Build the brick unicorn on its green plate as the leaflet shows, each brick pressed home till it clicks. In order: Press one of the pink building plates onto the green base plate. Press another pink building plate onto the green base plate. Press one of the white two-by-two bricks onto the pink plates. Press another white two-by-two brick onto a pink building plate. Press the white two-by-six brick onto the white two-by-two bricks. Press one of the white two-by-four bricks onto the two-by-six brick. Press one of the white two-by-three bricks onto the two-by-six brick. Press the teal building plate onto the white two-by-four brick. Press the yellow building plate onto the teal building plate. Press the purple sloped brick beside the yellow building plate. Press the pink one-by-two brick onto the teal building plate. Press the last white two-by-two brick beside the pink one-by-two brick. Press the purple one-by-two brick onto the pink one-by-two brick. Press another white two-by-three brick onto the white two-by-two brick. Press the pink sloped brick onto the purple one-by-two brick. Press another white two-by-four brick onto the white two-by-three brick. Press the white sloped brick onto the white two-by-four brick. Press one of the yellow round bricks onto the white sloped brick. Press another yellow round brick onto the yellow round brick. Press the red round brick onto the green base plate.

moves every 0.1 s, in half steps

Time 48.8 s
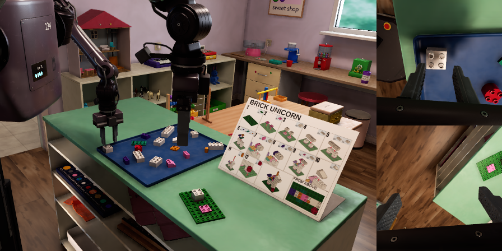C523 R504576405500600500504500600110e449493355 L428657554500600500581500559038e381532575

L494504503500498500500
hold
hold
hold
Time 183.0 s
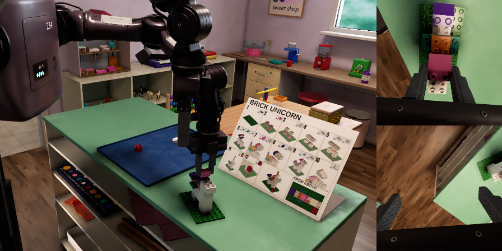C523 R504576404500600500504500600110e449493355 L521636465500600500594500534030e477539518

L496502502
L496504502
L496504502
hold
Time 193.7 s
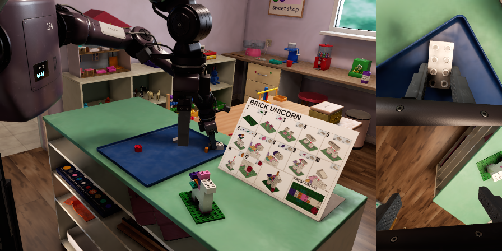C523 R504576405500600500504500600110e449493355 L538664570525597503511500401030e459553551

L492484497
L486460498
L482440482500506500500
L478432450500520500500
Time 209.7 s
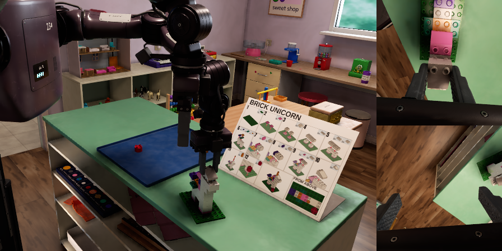C523 R504576404500600500504500600110e449493355 L524631460501600500594499535030e478535512

hold
L496498502
L497498504
hold
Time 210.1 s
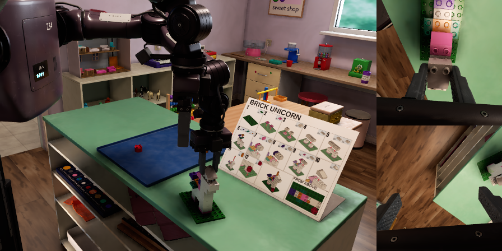C523 R504576404500600500504500600110e449493355 L524631460501600500594499535030e478535512

hold
hold
L496502502
L496504502
L496504502
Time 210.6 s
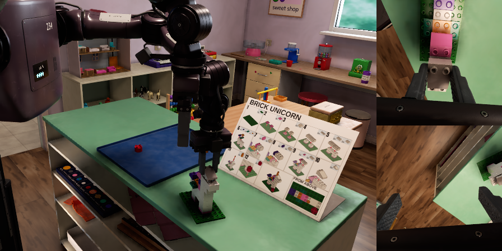C523 R504576404500600500504500600110e449493355 L523632460501600500594499534030e478535513

L498502500
hold
hold
hold
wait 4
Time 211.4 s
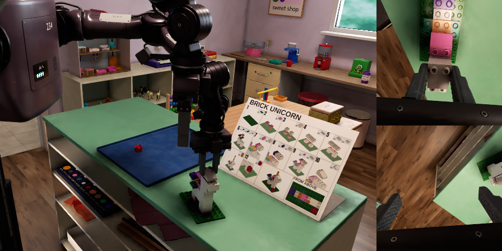C523 R504576404500600500504500600110e449493355 L524632460501600500594499534030e478535512

L496504502500498500500
L496512502
L496518502
L496526502
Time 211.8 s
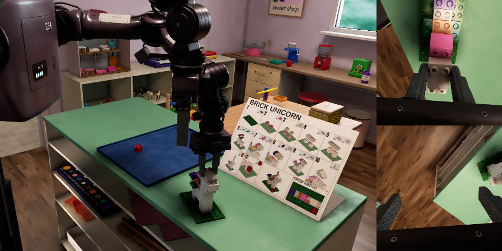C523 R504576404500600500504500600110e449493355 L524634460501600500594499535030e478536512

L496524502500500502500
hold
L496512502
L496504502
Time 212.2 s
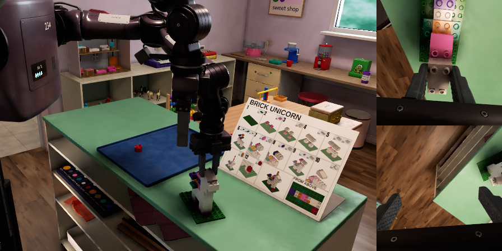C523 R504576404500600500504500600110e449493355 L524634460500600500594500535030e478536512

L496502502
hold
hold
hold
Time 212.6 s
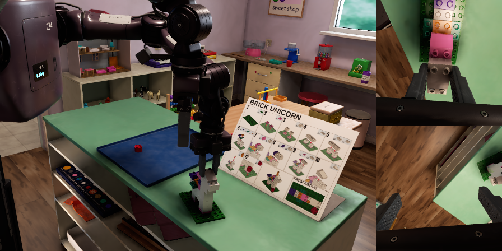C523 R504576404500600500504500600110e449493355 L524634460500600500594500535030e478536512

L496500502500500500510
L496500502500500500508
hold
hold
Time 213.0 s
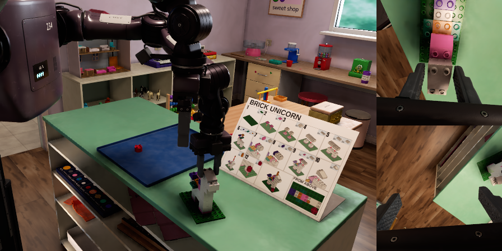C523 R504576404500600500504500600110e449493355 L524634460500600500594500535040e478536512

L496494502
L496472502
L499452510500502500500
L502462546500504500500
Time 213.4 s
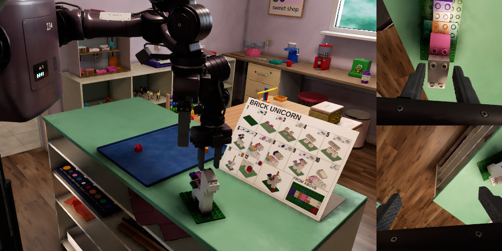C523 R504576404500600500504500600110e449493355 L524627462500600500594500534038e478534514

L502482584500506500500
L503504604500508500500e484492566
L505516608500508500500e483496559
L505524606500508500500e482506551
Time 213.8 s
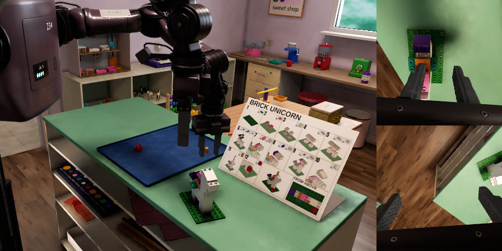C523 R504576405500600500504500600110e449493355 L525628481500600500596500530038e474531528

L505528602500508500500e482510547
L502528600500508500500e481508543
L504526600500506500500
L504528600500506500500
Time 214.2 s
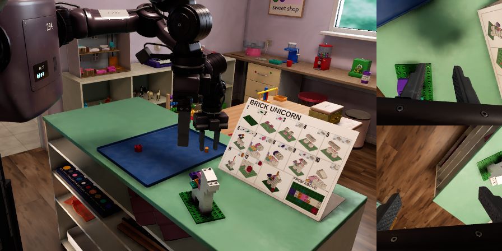C523 R504576404500600500504500600110e449493355 L526636507500600500597500524038e469532540

L504530600500508500500
L504528600502508498500
L504528600502508498500
L504528598500508500500
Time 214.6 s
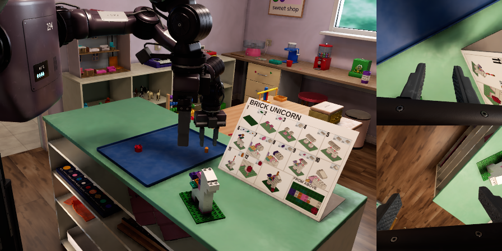C523 R504576405500600500504500600110e449493355 L528642529500600500599500517038e465535547

L504530598500506500500
L504530598500506500500
L504532596502508500500e501540494
L505534588502508498500e505550489
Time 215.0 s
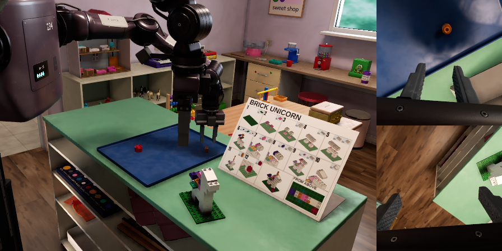C523 R504576405500600500504500600110e449493355 L529649548500600500599500512038e463541549

L501538576500508498500e509544479
L500534552500508500500e514538468
L499526528502506500500e514536468
L497514510502504498500
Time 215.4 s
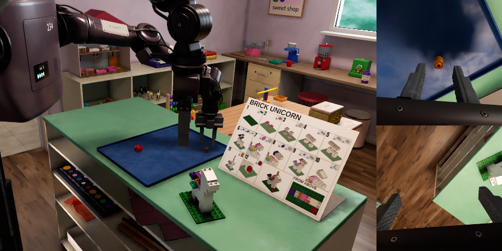C523 R504576405500600500504500600110e449493355 L530657561500600500600500507038e465549545

L496502500
L496498499500500500500
hold
hold
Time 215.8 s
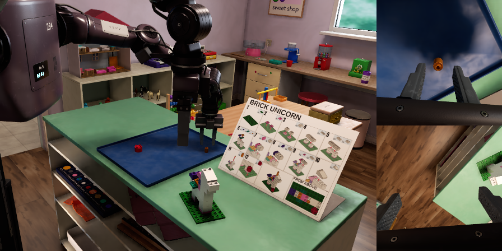C523 R504576405500600500504500600110e449493355 L530658561500600500600500506038e465550544

hold
hold
L493496495
hold
L493496495
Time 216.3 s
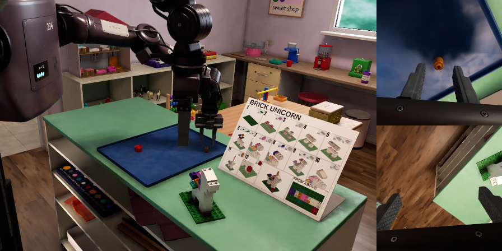C523 R504576405500600500504500600110e449493355 L530658561500600500600500506038e465550545

hold
hold
L496500499
L496502499
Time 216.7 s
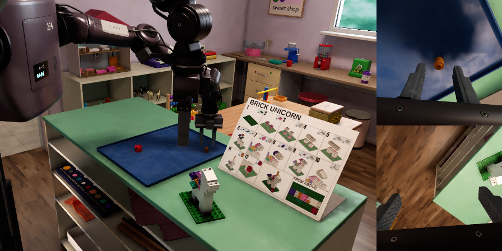C523 R504576405500600500504500600110e449493355 L530658561500600500600500506038e465550545

L496504499
L496504497
L496504497
L496502499
